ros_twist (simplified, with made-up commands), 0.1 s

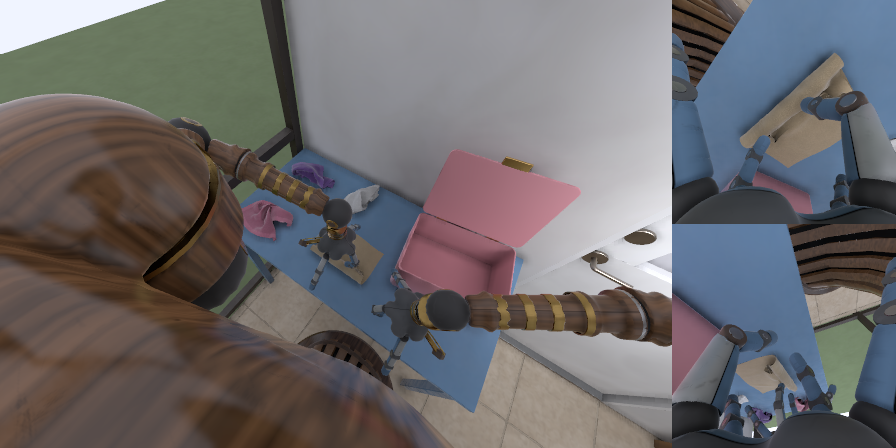R 308 -6 908, 0 26 -96, -39 89 24, 32, tips 0 -26 179, 146 0 157, 0 26 179, -138 5 164. L 392 250 868, 0 0 -100, 0 100 0, 72, tips 0 46 179, 146 0 158, 0 -46 179, -145 0 158. Base. Head 35 58. Camera 91 41 1685, 43 30 -85, 57 -82 0

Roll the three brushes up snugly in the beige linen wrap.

right_twist: {linear: {x: 0.023, y: -0.045, z: -0.009}, angular: {x: 0.16, y: -0.17, z: 0.60}}
right_gripper: {position: 0.032}
right_thumb: {thumb_x: 0.000, thumb_y: 0.000, thumb_z: 0.000}
right_index: {index_x: 0.000, index_y: 0.000, index_z: 0.000}
right_middle: {middle_x: 0.000, middle_y: 0.000, middle_z: 0.000}
right_ring: {ring_x: -0.017, ring_y: -0.011, ring_z: -0.016}
left_twist: {linear: {x: 0.007, y: 0.001, z: -0.017}, angular: {x: 0.00, y: 0.00, z: 0.00}}
left_gripper: {position: 0.072}
left_thumb: {thumb_x: 0.000, thumb_y: 0.000, thumb_z: 0.000}
left_index: {index_x: 0.000, index_y: 0.000, index_z: 0.000}
left_middle: {middle_x: 0.000, middle_y: 0.000, middle_z: 0.000}
left_ring: {ring_x: 0.000, ring_y: 0.000, ring_z: 0.000}
cmd_vel: {linear: {x: 0.000, y: 0.000}, angular: {z: 0.00}}
head: {pan: 0.00, tilt: 0.00}
